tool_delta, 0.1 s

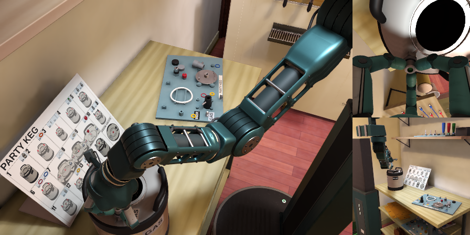R -124 653 314, 0 100 1, 99 0 17, 18, tips 0 -19 135, 14 8 135, -15 8 135. Base. Camera 1705, 0 73 68, 100 0 0

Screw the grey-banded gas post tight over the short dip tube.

R494492500500500500498t500503499i499500500m500499500 B500500500
